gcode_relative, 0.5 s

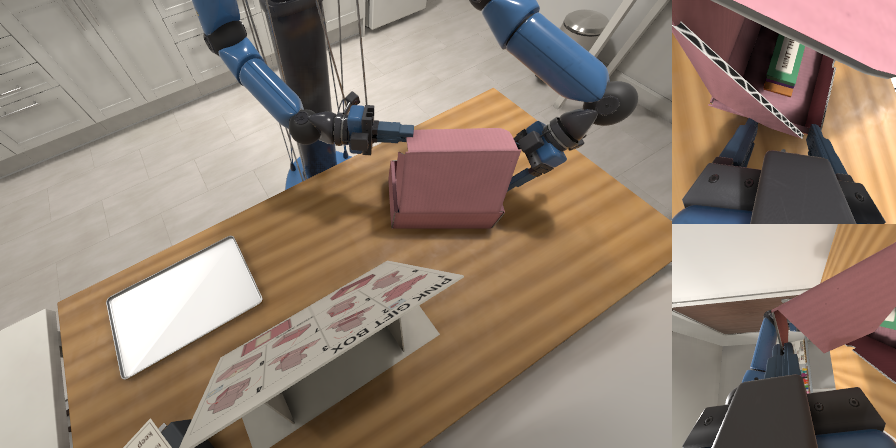R 450 -6 207, 64 76 4, 9 -2 -100, 3. L 581 185 88, -25 -49 -84, -91 41 3, 68. Base. Camera 811 -344 692, -45 19 -87, 49 87 -6

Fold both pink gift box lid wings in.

T1 G91 G1 X30.0 Y-18.1 Z32.2 A11.2 B24.0 C-1.8 S0.0
T2 G91 G1 X-0.1 Y-0.4 Z-4.9
